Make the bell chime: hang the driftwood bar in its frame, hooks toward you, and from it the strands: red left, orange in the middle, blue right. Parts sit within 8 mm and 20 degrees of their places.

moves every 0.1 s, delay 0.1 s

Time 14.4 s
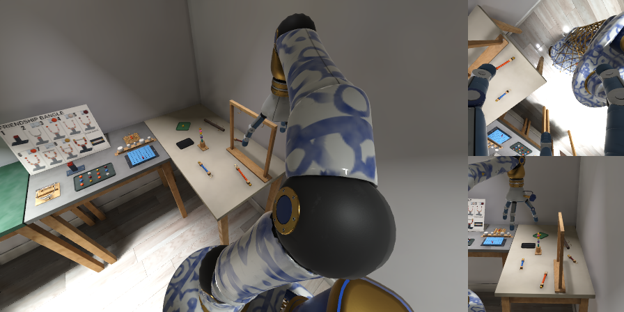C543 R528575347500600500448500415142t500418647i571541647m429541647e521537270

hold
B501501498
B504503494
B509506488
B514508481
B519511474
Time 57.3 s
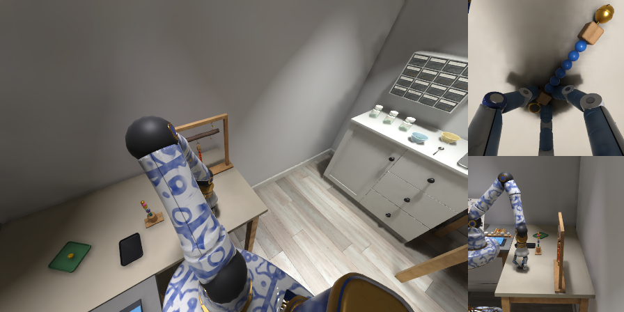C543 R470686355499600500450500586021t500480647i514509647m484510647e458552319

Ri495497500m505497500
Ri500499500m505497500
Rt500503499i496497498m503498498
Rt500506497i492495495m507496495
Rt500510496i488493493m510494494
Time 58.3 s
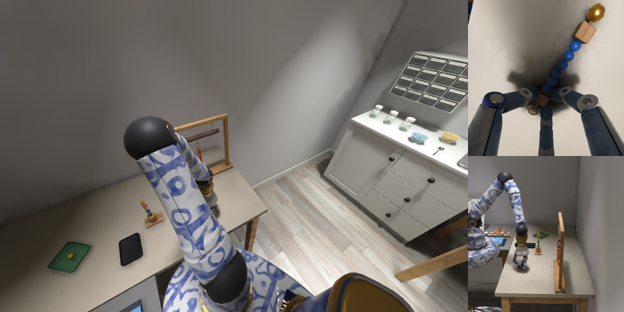C543 R470683356500600501449499586015t500480646i511507646m488508646e458550315

R508461530514491490500
R510459543520487486500e485491465
R509459549524484484500
R507461550525483484500i490492494m508493495
R503464549526482484500
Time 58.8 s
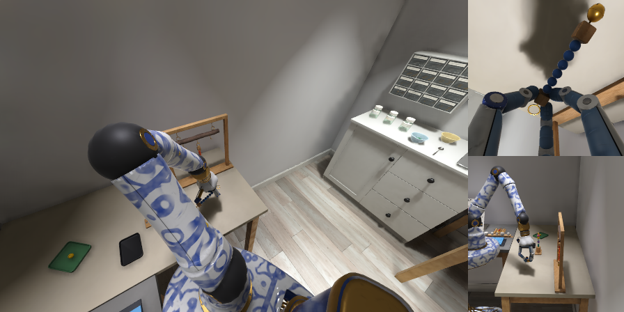C543 R475664375516594531432487572015t500480646i511507646m488508646e455545302

R501469545527482485500
R501475540527482485500
R504479533526481486500
R505482525525481488500
R507483518524480490500
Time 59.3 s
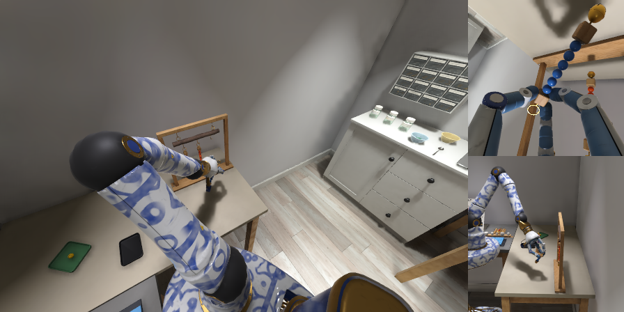C543 R477648397517562577408483535015t500480646i511507646m487507646e450547300

R508483514523479491500
R507483513521478493500
R505483513520476495500
R502485514520475497500
R498487515520475498500
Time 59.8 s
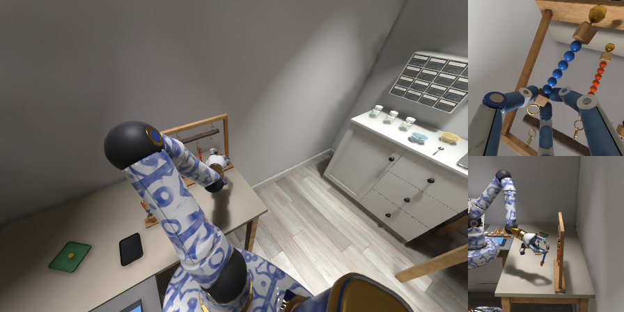C543 R479639405488529595401489491015t500480647i511507646m487507646e454552316

R495490516519475500500i491492494m508494496
R494492516519476501500
R495494513516479502500
R496496508513484502500
R498497504508490502500
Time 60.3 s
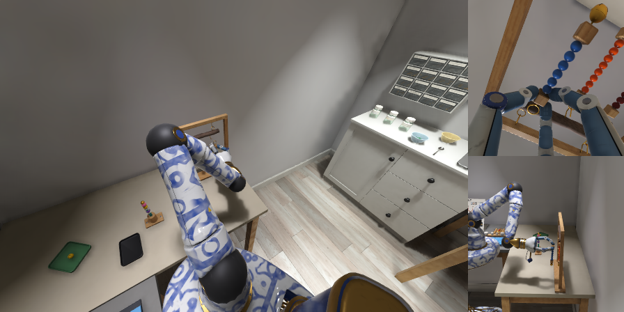C543 R475634412454502589411497454015t500480647i511507646m487507646e458568337

R500499502504495502500
hold
Ri492491495
hold
hold
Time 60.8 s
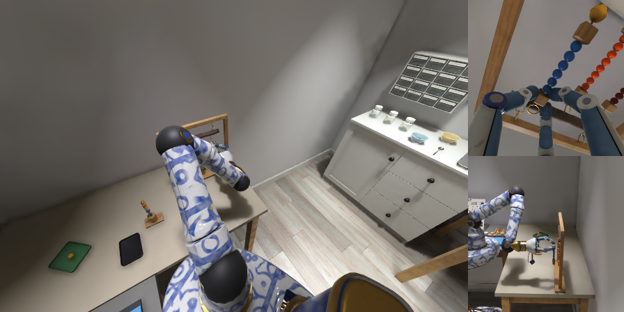C543 R475633412450498586414497450015t500480647i511506646m487507646e459571340

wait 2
R500500499
hold
R500500500
hold
R499500501
R495501508500502499500
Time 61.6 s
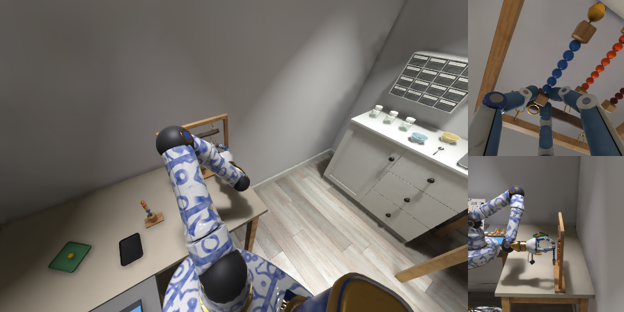C543 R475634412450498586414497450015t500480647i511506646m487507646e459571340

R490502515501504498500
R490501515
R493501512
R495502509
R496504507t500510495m507494496
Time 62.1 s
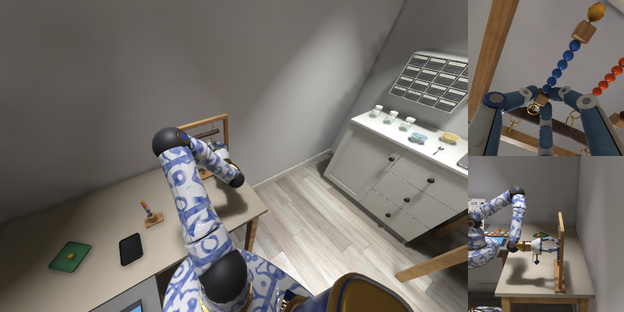C543 R471635419453498588412499453015t500480647i511506646m487507646e457571339

R497505504
R498506503
R499506503
R499506502
hold
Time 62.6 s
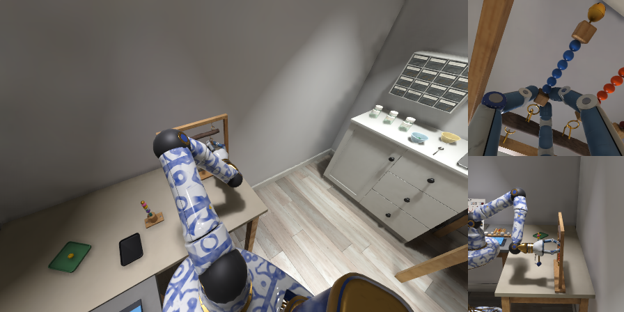C543 R470637421453498588412499453015t500480646i511506646m487507646e457574340

hold
hold
R501500500t500505498i496496497m503497498
R501500499t500501500i499500500m501500500
Rt500499500i501500500m499500500
Rt500498500i502501500m499501500
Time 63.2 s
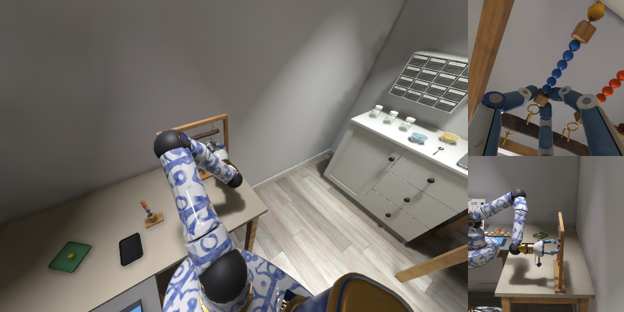C543 R470638421453498588412499453017t500479647i512507647m487508647e456574341

R499500500m498501500
R499501499t500498500i503501500m497501500
R499501499t500492500i511506500m491505500
Rt500487500i515509500m487508500
Rt500488500i514509500m487508500
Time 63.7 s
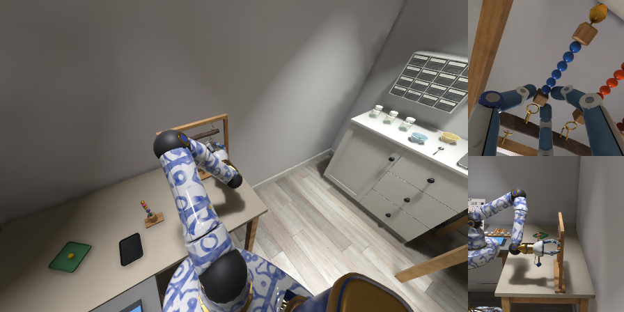C543 R470638420453498588412499453026t500474647i516509647m483509646e456574341

Rt500494500
Rt500499500
Rt500501500
hold
R500500499t500498500i503501500m497502500
R504500493t500492500i508504500m493504500
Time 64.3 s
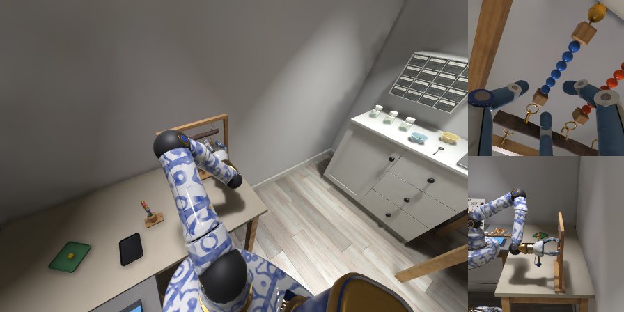C543 R470638420453498588412499453054t500464647i530518647m470517647e456575341

R508500485t500488500i511506500m489506500
R514499476m491505500
R518499469
R521500464500500500500
R521500462
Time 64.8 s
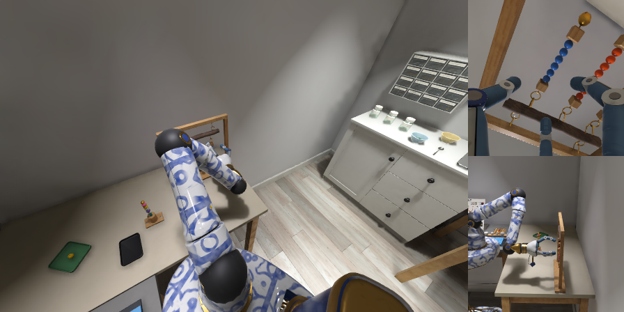C543 R476638409453498588412499453078t500452647i541523647m459523647e459574341

R519500467e516501508
R514500476e520497507
R508500487e515498505
hold
R500500499
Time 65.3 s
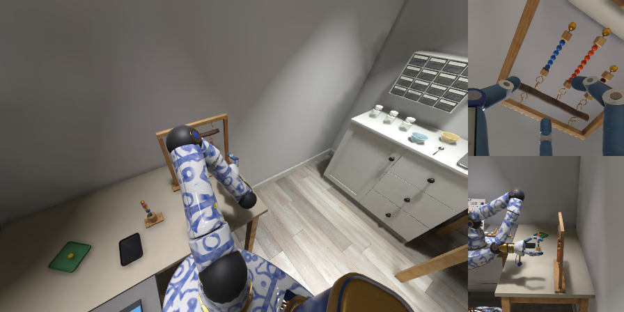C543 R483638397454498589411499454079t500452647i541524647m459524647e464573344

hold
hold
hold
hold
hold
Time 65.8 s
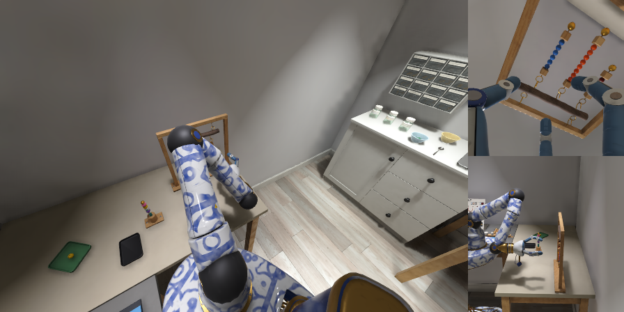C543 R483638396453498588412499453079t500452647i541524647m459524647e465573344

hold
hold
hold
hold
hold
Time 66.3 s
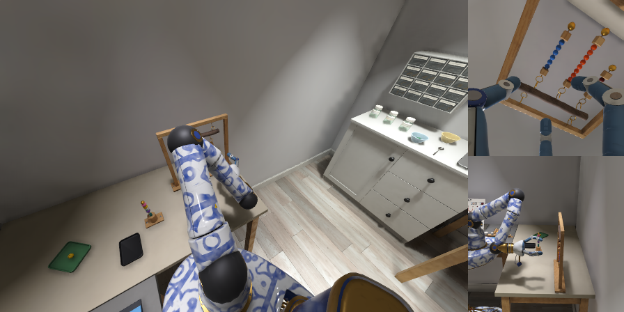C543 R483638396453498588412499453079t500452647i541524647m459524647e465573344

done
